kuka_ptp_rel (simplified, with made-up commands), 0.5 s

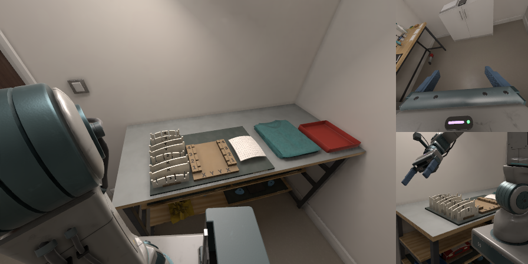R joints 13 -4 -39 130 58 68 81, 395 -143 307, 64 51 -57, 41 -86 -30, 110. Torso joints 542. Base. Head -93 39. Camera -81 65 705, -3 -77 -63, -100 5 0

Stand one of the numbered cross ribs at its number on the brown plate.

PTP_REL {A1 -0.50, A2 -0.05, A3 -0.48, A4 -0.05, A5 -0.07, A6 -0.01, A7 0.09}
SET_torso({t1 -27.3})
SET_base({forward 0.1, left 0.0, turn_left -0.05})
